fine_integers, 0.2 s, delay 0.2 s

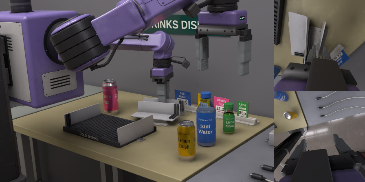R 186 -595 304, 0 0 -100, 0 -100 0, 94. L 548 -89 66, 0 0 -100, 94 34 0, 24. Base. Camera -572 -1102 494, 67 70 -25, 71 -70 -6
18575,-59476,30398,31407,7,5,9400,54847,-8947,6590,18008,25742,38,2399,0,0,0

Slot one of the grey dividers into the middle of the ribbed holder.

18566,-59482,30393,31406,7,7,9400,54847,-8995,5525,17995,25731,45,2399,1,0,0
